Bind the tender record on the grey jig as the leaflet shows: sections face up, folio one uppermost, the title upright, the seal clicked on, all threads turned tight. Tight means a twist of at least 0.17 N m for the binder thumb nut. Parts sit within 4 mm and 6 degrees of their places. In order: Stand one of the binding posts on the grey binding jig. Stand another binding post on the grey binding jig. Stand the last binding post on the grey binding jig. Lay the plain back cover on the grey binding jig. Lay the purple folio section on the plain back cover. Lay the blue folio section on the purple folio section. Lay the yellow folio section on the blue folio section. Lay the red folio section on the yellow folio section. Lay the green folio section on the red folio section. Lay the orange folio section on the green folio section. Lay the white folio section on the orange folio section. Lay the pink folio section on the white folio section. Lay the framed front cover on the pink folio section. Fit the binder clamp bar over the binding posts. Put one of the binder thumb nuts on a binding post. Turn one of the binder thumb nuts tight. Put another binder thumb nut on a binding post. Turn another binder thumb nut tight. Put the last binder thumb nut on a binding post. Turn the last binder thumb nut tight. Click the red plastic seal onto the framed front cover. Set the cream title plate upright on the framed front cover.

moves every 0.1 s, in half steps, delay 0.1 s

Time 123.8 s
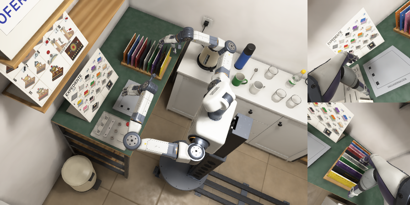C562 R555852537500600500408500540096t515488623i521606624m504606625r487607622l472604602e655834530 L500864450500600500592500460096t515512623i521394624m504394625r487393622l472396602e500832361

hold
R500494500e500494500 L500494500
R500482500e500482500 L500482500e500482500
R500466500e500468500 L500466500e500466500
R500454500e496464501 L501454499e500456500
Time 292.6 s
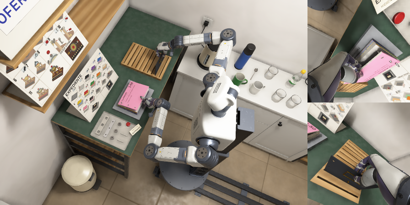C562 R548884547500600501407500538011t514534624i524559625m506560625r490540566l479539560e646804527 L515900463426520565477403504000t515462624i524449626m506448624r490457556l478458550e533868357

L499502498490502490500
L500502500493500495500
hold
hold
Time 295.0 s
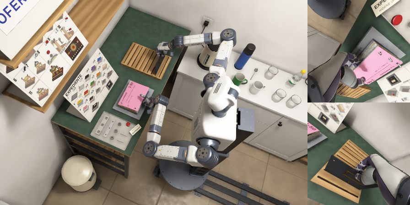C562 R548883547500600501407499538000t515541623i524553625m506553624r490541559l479540553e646804527 L516898463430530564470405512039t515480624i524427624m506424625r490459565l479461560e531865359

R498452501 L530508484m501488503
R500424500r500501499l500501499 L533500482i501488501m501493502
R500398500e526494488 L531478485i500499501m499509499
R501380497e522502490 L527460487i499509500m499513498
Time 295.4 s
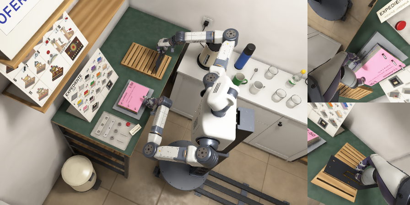C562 R548871547500600501407499538000t515541623i524552625m506553624r490542557l478541552e649803526 L522898460430531564469406512051t515480624i525415626m507413628r490460566l479461560e532867358

R497384490496500497500r500501499e504502498 L523448480505504504500i499510500m499511498
R493400479493502492500e488504507 L523442467509512513500
R483432452489508483500 L527448440518520524500i499503499
R470468421482512476500 L534464413526528536500i500501500
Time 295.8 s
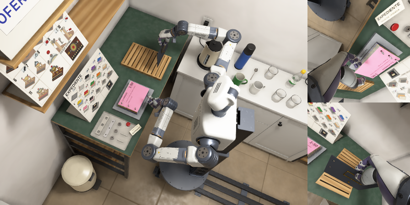C562 R547847544503600498408504539000t515541623i524552625m506553624r490543556l478542551e651803525 L528886455432523570477403509039t515480624i524426626m506426626r490460566l479461560e529865354

R461498398477516470500 L542480393533536544500i500501500
R458518386474518464500 L545494387538540548500e525506316
R458528382473518462500 L545502394537540546500
R458530382472518461500 L541506412532536542500
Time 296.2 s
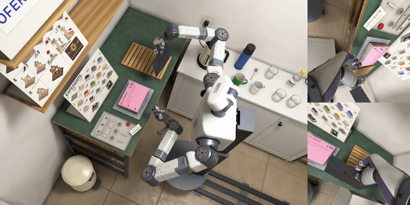C562 R540847521524595479417532546000t515541623i524552625m506553624r490543556l478542551e633809532 L538881433451484586508401487038t515480624i524427626m506426626r490460566l479461560e530865323

R457530384472520461500 L530506443522526531500
R456532383470520462500e374544494 L516504480512518518500
R459532383471518463500e384536484 L503498505506510511500
R459530383473518462500e388538474 L497496511
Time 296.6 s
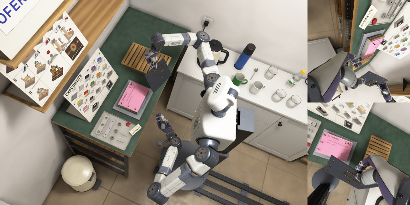C562 R532853494544578455438562547000t515541623i524552625m506553624r490543556l478542551e605820533 L544880423472464589523407470038t515480624i524427626m506426626r490460566l479461560e539864299

R462530380473518462500 L496496509
R463530381471518463500
R468530395476516468500e427524467
R475532416481514474500e446514472
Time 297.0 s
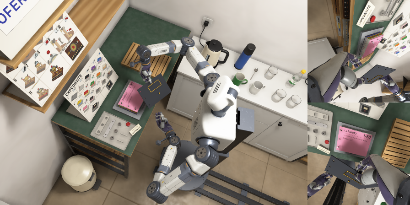C562 R524859465556550434467587537000t515541623i524552625m506553624r490543556l478542551e579829524 L543879425473464589525408470038t515480624i524427626m506426626r490460566l479461560e538864300

R485526447486510483500
R493520474
R498512492497502499500
Ri494478488m498482489
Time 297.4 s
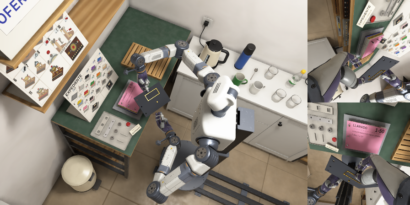C562 R522863457557541428476591533000t515541623i524552625m506553624r490543556l478542551e575832521 L543879425473464589525408470038t515480624i524427626m506426626r490460566l479461560e538864300

R500500500
hold
hold
hold
hold
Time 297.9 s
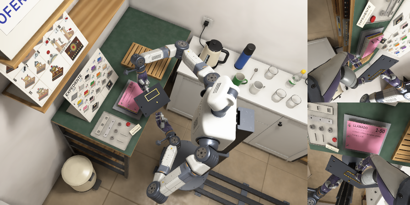C562 R522863457556541428476591533000t515541623i523553625m506553624r490543556l478542551e575832522 L543879425473464589525408470038t515480624i524427626m506426626r490460566l479461560e538864300

hold
L498498508501500497500t500496501i500505500m500506500
R500500500499500498500 L494496515
L492492523499500498500t500496500i500506500m500506500
L490490528499500498500t500494500i500506500m500506500
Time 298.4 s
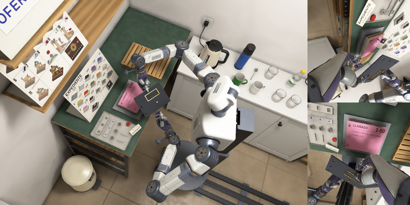C562 R522863457557540428476591533000t515541623i523553625m506553624r490543556l478542551e575832522 L542879427472464589523408470030t515477625i524431626m506431626r490460566l479461560e537864302

L491490530t500494500i500506500m500506500
L492490527t500495500i500506500m500506500
L494492519t500495500i500506500m500506500
L497494511t500494500i500506500m500506500
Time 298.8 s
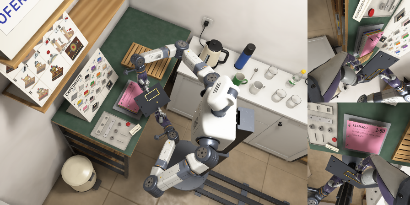C562 R522863457557540428476592533000t515541623i523553625m506553624r490543556l478542551e575832521 L540877433472464589523407470017t515470625i524439626m506439626r490460566l479461560e533864308

L498498505t500494500i500506500m500506500
Lt500494500i500506500m500506500
Lt500494500i500506500m500506500
Lt500494499m500504499
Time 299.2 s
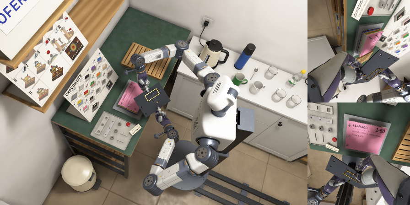C562 R522863457557540428476591533000t515541623i523553625m506553624r490543556l478542551e575832521 L540876434472464589523407470002t515463625i524446626m506446626r490460566l479461560e532864310

Lt500492497i499505498m500504498
Lt502475489i496513494m499512493r500500498l500499498
Lt505461478i494520490m498519488r500500497l501500497
Lt506458474i494522488m498521486r500500497l501500497
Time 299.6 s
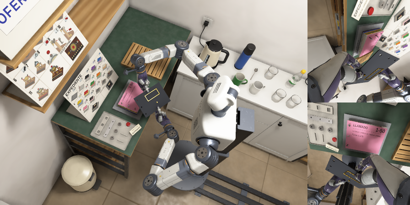C562 R522863457557540428476592533000t515541623i523553625m506553624r490543556l478542551e575832521 L540876434472464589523407470000t515461624i524448626m507448625r490460565l478461558e532863310

Lt506458474i494522488r500500497l501499497
Li494523488m498521486r500500497l501500498
Rt504530484i496483491m499486492 Lr500500497l500500498
Rt501511496i499494498m499495498 Lr500500497l500500498
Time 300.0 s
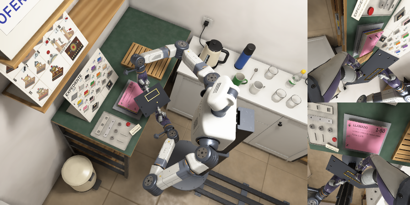C562 R522863457557540428476592533000t515541623i523553625m506553624r490543556l478542551e575832521 L540876434472464589523407470000t515460624i523448626m506449625r490460561l479460555e532863310

Rt500499500i500501500m501501500
Rt501497500i500503500m502503500 Lr500499498l500499498
Rt500496500i500505500m501505500
Rt500485500i501516500m501516500r500500503l500499501
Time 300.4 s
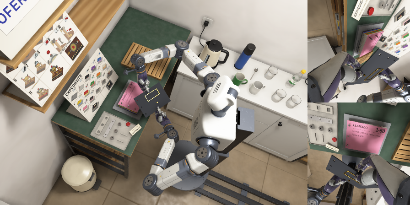C562 R522863457557540428476592533003t515538624i523555625m506555624r490543556l478542551e575832521 L540876434472464589523407470000t515460624i523448626m506449625r490459558l479460553e532863310

Ri500514500m501514500r500499504l501498505 Lr499499498l500499499
Rt500491501i500509500m500509501r500498507l500499504
Rt500497500r500499504l500499503
Rr500501503l500500502
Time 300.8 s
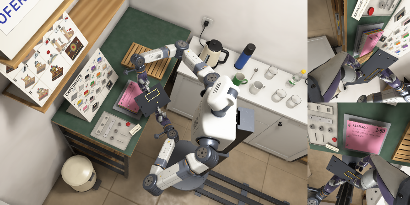C562 R522863457557540428476592532030t515524624i524569625m506569625r490541562l478540555e575832521 L540876434472464589523407470000t515460624i523448626m506449625r490458556l478459551e532863310

Rr500500502
R499498503l501500502
R495496507r500499502
R488492516l500500502
R483488523502500504500
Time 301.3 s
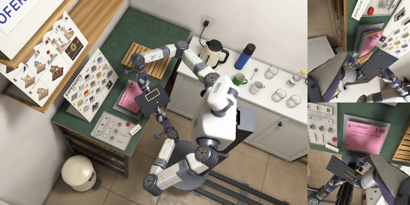C562 R521863458557540428476592532031t515524624i524569625m506569626r490541565l479540558e574832521 L540876434472464589523407470000t515460624i523448626m506449625r490458556l478459551e532863310

R480480534508496510500
R480474543515490519500
R484470550527484533500l501499500 L496502509498496496500
R492470552535478543500 L486508521495490491500
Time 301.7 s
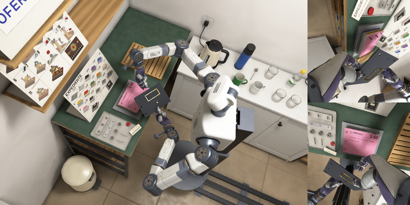C562 R517858467555552435465585538031t515524624i524569625m506569626r490541565l478540559e575827523 L540877434472465589522407470000t515460624i523448626m506449625r490458556l478459551e532864311

R497470557538474550500 L472516540491482484500
R497470557540474553500 L458522557489474479500
R496468559541474555500 L450528571486466474500
R498472558540474553500 L447530574482464471500
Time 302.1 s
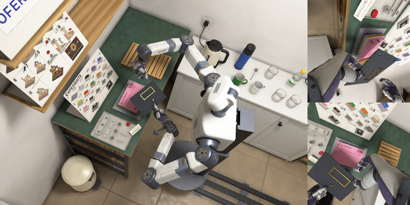C562 R514853480538585464429552549031t515524624i524569625m506569626r490541566l479539559e584821528 L532881443454476585514403480000t515460624i523448626m506449625r490458556l478459551e530867328

R497474554539474551500 L446530577481464469500
R501478547537476546500 L447530574484464470500
R501484536526484536500 L456530561487470475500
R501490522517490523500 L468530545489478483500
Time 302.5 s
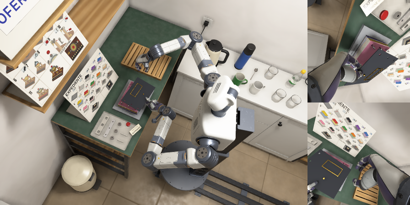C562 R513848493507600495410509542031t515524624i524569625m506569626r490541566l479539559e599819532 L519889459430498571496400493000t515460624i523448626m506449625r490458556l478459551e531868351

R499494510508494511500 L481524524494488489500
L491516509
hold
hold
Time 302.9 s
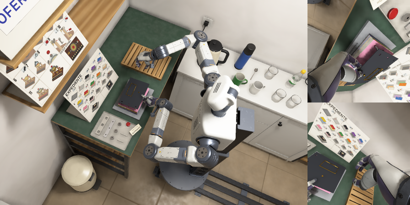C562 R512847495500600501408499539031t515524624i524569625m506569626r490541566l479539559e602819533 L515893464425506565489401497000t515460624i523448626m506449625r490458556l478459551e533868356

hold
L500500500
hold
hold
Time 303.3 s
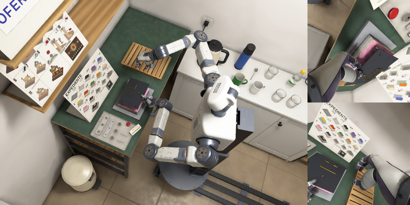C562 R512847495500600500408500539031t515524624i524569625m506569626r490541566l479539559e601819533 L515894464425506566489401497000t515460624i523448626m506449625r490458556l478459551e533868356

hold
L500500500496500502500
L500502500494500501500
L500504500490500503500
L497506499489502504500
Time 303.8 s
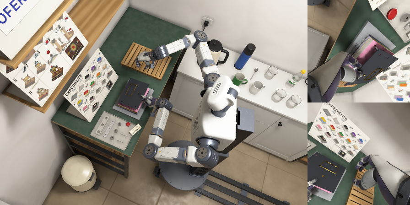C562 R512847495500600500408500539031t515524624i524569625m506569626r490541566l479539559e601819533 L515894464425507566490401499000t515460624i523448626m506449625r490458556l478459551e532868356

L497506499490502503500
L499506498494500501500
L502510499496500500500
L500514500497500499500
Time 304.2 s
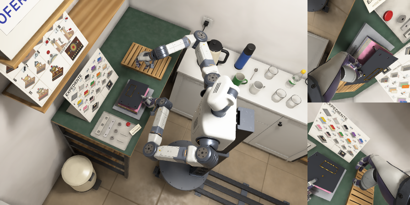C562 R512847495500600500408500539031t515524624i524569625m506569626r490541566l479539559e601819533 L515895463425510566492401506000t515460624i523448626m506449625r490458556l478459551e532867358

L498514501496500493500
L498508501493500488500
L500504500491500484500
L500504500486500483500
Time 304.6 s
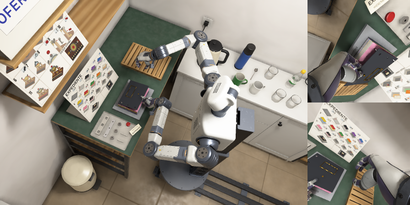C562 R512847495500600500408500539031t515524624i524569625m506569626r490541566l479539559e601819533 L515898463426518565485402510000t515460624i523449626m506449625r490458556l478459551e532866359

L498504501487500484500
L498504501490500490500
hold
hold
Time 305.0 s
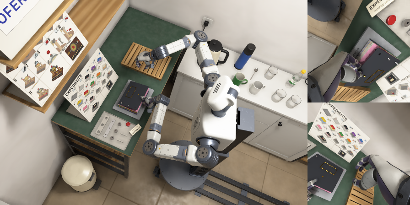C562 R513847495500600500408500539031t515524624i524569625m506569626r490541566l479539559e601819533 L515899463429530563476405518000t515460624i523449626m506449625r490458556l478459551e531864361

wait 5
Rt500499501i500502501m500499499
Rt500492502i499511502m499491494 Lt507459475i494523487m498520487r500499500
Rt500479502i496523502m499478478
Rt501470499i496529498m500478462
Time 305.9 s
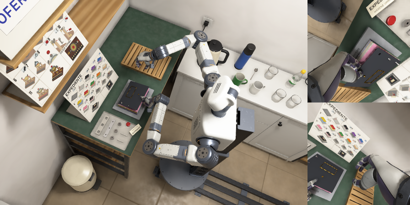C562 R513847495500600500408500539036t515519626i523577627m506563621r490541566l479539559e601819533 L515899463429531563476405519000t515460624i523449626m506449625r490458556l478459551e531864362

Rt500473497i494523496m500487463
Rt500484497i494513496m501498476
Ri496505498m501498491
Rm501499494
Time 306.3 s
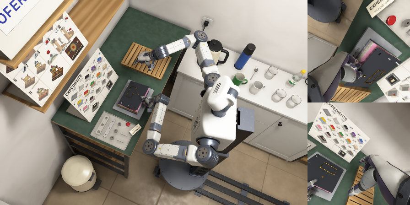C562 R513847495500600500408500539071t515490624i517605624m506545580r490541566l479539559e601819533 L515899463429531563476405518000t515460624i523449626m506449625r490457556l478459551e531864362

Rm500499496
Rt500511501i500489501 L497502499t503478490i497512495m499511494
Ri500488500 Lt500501500i500501500m500501500
Rt500512500i500489498 Lt500502500i500498500m500498500
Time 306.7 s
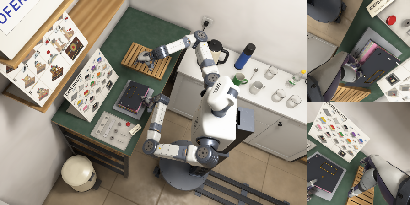C562 R513847495500600500408500539066t515491624i515600625m506544574r490541566l479539559e601819533 L515899463429531563476405519000t515460624i523449626m507449625r490457556l478459551e531864362

Rt501510495i500490488 Lt500503500i500495500m499496500
Rt500511489i500488483 Lt500504500i500490501m500491500r500501502l500501501
Rt501512484i501490486 Lt500504500i500493500m500490500r500501504l500501504
Rt500510487i501490493 Li500497499m500488501l500501503
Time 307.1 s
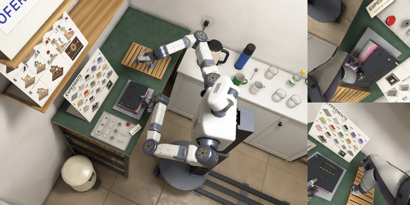C562 R512847495500600500408500539039t516508620i515581614m506544574r490541566l479539559e601819533 L515899463429531563476405519004t515465624i524443626m506448624r490458557l478459552e531864362

Rt501512493i501492499 Lt500499500m500487503r500501506l501501505
Rt500507497i501495498m500500499 Lm500487504r500501505l501501504
Ri500498500m501500500 Lm500486505r500501505l501501504
Rm500500501 Lm500485505r500500502
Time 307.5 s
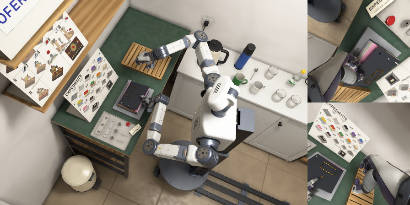C562 R513847495500600500408500539021t516522607i517570607m506544574r490541566l479539559e601819533 L515898463429531563476405518008t515466624i524440625m506446622r490459563l479461557e531864362

Rt501501500m500500501 Li500501500m500485505r500500501
Ri500499500 Lm501484506
Rt501508498i502490497m500500498r500500499l500501499 Lm501483506
Rt500501500i500499500m500500499r500500501l500500501 L500506500m501483506
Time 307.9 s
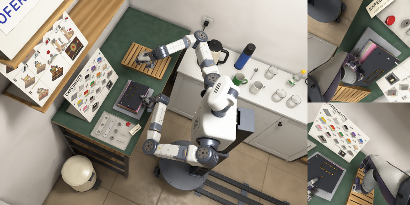C562 R513847495500600500408500539018t517524606i517569608m506543575r490541566l479539559e601819533 L515898463429530563476405518008t515466624i524441625m506444623r490460566l479461559e531864362

Ri500502501l500500501 Lm501483505
Ri499505501m500500501 L502506499m501483505
L505504497
L514502492m501483504
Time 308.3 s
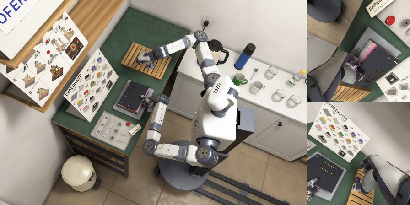C562 R513847495500600500408500539017t517525606i517569608m506543574r490541566l479539560e601819533 L515898463429530563475405518010t515466624i524441625m506441626r490460566l479461559e531864362

L521502489
L527496487m501495501
L535490485m500499500
L533474485m499509498
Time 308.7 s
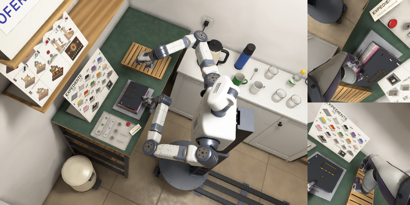C562 R512847495500600500408500539017t517524606i517569607m506543574r490541566l479539560e601819533 L519897461429531563475405519017t515466624i524440625m507427629r490460566l479461559e531865361

L525456487m499511497
R496504493 L506446478m500509497
R489512483 L487446464500496500500e468466479
R474524462e457508492 L464454438500492500500e459460454
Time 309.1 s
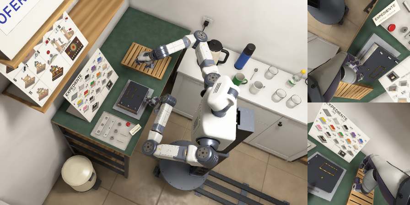C562 R512847494500600500408500539017t517524606i517569607m506543574r490541566l479539560e601819533 L525889457429531563476405519011t515466624i524441625m506438626r490460566l479461559e530863360

R457536434e429516482 L449468411499488498500m500501500e465472423
R445546412 L442480393500488500500e476484402
R439558401 L441484384500486500500e484488391
R436562400 L445486382500486500500e493488387
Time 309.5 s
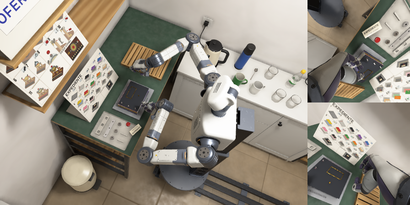C562 R502856479500600500408500539017t517524606i517569607m506543574r490541566l479539560e581825526 L513881436424531557474405517010t515466624i524441625m507440625r490460566l479461559e522856338

R439566401 L449488382500486500500
R439568401 L453490380498486501500
R439570401 L458492377498486501500e526486381
R440572403 L462494375500486500500e539488379
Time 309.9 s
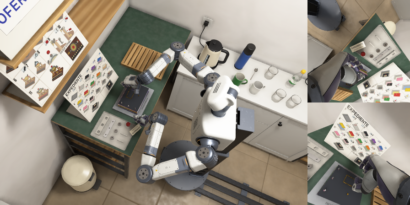C562 R491869460500600500408500539017t517524606i517569607m506543574r490541566l479539560e565832515 L504879413419531550472405515010t515466624i524441625m507440625r490460566l479461559e522853319

R442574406 L466496375500486500500e547480381
R442578406 L468496374500486500500
R443576408e446532409 L473498376500486500500
R444580410e453530405 L478502373500488500500
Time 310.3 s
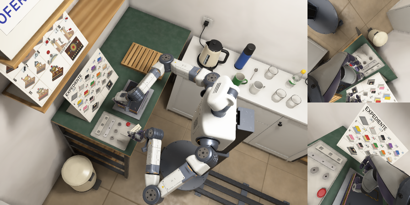C562 R476887436501600500408500539017t517524606i517569607m506543574r490541566l479539560e547843491 L495877381414531540471405511010t515466624i524441625m507440625r490460566l479461559e536846286

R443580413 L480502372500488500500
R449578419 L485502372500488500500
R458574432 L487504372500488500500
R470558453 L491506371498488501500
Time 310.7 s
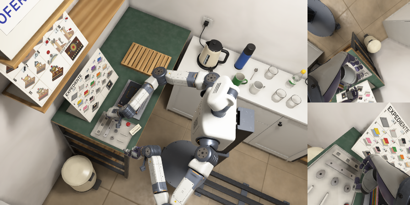C562 R466902419501600501408501539017t517524606i517569607m506543574r490541566l479539560e541848475 L492878357411531533470405508010t515466624i524441625m507440625r490460566l479461559e550836269

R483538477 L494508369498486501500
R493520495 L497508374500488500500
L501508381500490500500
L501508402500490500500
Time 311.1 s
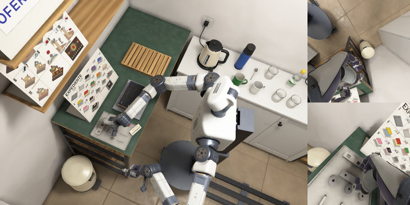C562 R462912412500600501408500539017t517524606i517569607m506543574r490541566l479539560e540851464 L490879328408531524469405506010t515466624i524441625m507440625r490460566l479461559e571820257

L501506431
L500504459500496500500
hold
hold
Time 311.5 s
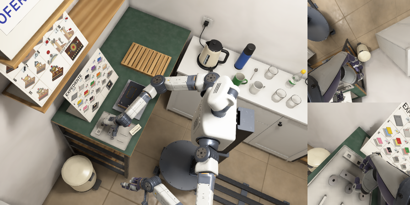C562 R462912412500600500408500539017t517524606i517569607m506543574r490541566l479539560e540852465 L491880312407531520469405504010t515466624i524441625m507440625r490460566l479461559e581810254

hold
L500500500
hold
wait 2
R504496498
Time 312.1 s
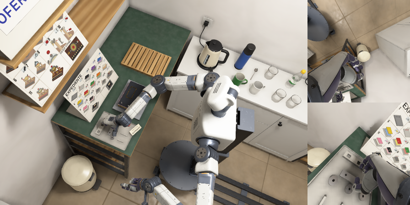C562 R462912413500600500408500539017t517524606i517569607m506543574r490541566l479539560e540852465 L491881311407531519469405504010t515466624i524441625m507440625r490460566l479461559e581810254

R510492497
R513492495
R516498496
R516506496e501498506
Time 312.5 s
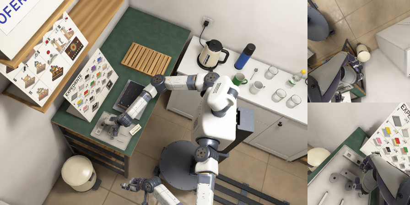C562 R464910412500600500408500539017t517524606i517569607m506543574r490541566l479539560e541852466 L491881311407531519469405504010t515466624i524441625m507440625r490460566l479461559e581810254

R511510496
R505506497
hold
hold
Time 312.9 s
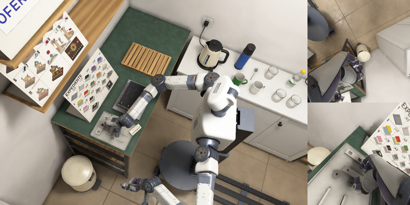C562 R466912411500600500408500539017t517524606i517569607m506543574r490541566l479539560e541852466 L491881311407531519469405504010t515466624i524441625m507440625r490460566l479461559e581810254

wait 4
R502500508
R505502518
R509506525
R509508525
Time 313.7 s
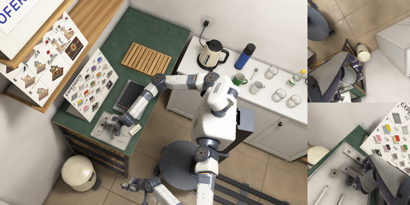C562 R467912414500600500408500539017t517524606i517569607m506543574r490541566l479539560e542852468 L491881311407531519469405504010t515466624i524441625m507440625r490460566l479461559e581810254

R505514518
R502520508
R501524502
R502522499
